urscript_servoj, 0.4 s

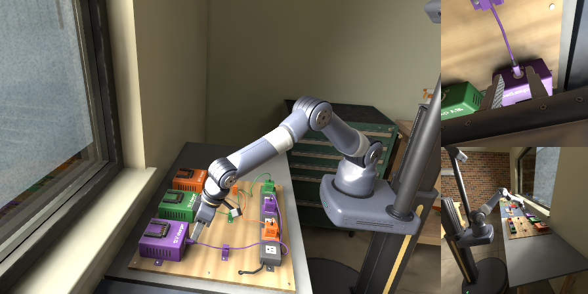R joints -36 64 45 -11 53 42, 637 378 85, 33 5 -94, 0 100 5, 38. Torso joints 538. Base. Camera 500 1061 693, 10 -90 -41, -99 -13 4
servoj([-0.6304, 1.1219, 0.7911, -0.1973, 0.9334, 0.7343])
rq_move(166)
set_torso([0.538])
set_base([0.000, 0.000, 0.0000])

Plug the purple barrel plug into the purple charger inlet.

servoj([-0.6011, 0.8394, 1.1185, -0.0475, 0.8317, 0.6321])
rq_move(103)
set_base([0.000, 0.000, -0.0003])
